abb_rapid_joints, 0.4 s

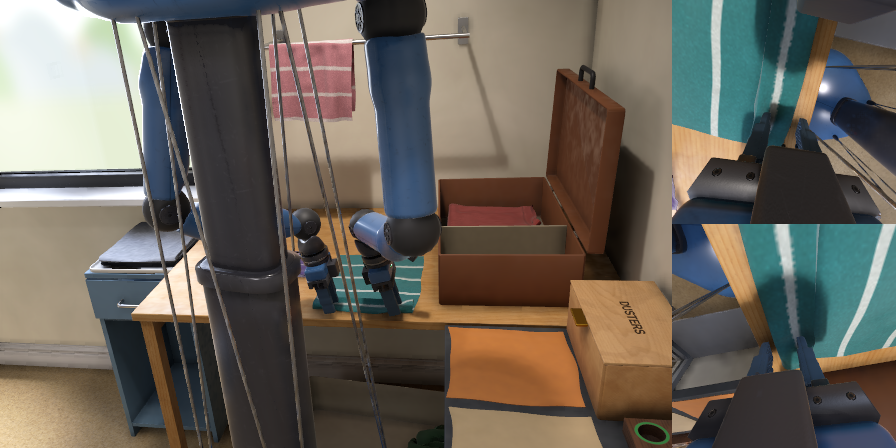R joints -36 -17 94 -15 -82 -63, 283 -137 781, 8 -25 -97, 98 21 3, 36. L joints -45 -19 96 5 -67 -35, 253 20 781, 7 -18 -98, -98 -21 -3, 38. Torso joints 798. Base. Camera -895 -507 1516, 85 37 -38, 37 -93 -8
T_ROB_R: MoveAbsJ [-36.0,-17.4,94.3,-14.5,-81.8,-63.3], vmax, fine, tool0;
T_ROB_R: g_MoveTo 36.5;
T_ROB_L: MoveAbsJ [-44.8,-18.6,95.9,4.7,-67.0,-34.8], vmax, fine, tool0;
T_ROB_L: g_MoveTo 37.6;
Set_torso [798.1];
Set_base [0.0,0.0,0.0];

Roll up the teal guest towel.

T_ROB_R: MoveAbsJ [-35.9,-17.3,93.9,-14.5,-81.4,-63.3], vmax, fine, tool0;
T_ROB_L: MoveAbsJ [-44.7,-18.4,95.5,4.8,-66.8,-35.0], vmax, fine, tool0;
Set_base [0.0,-0.1,0.0];
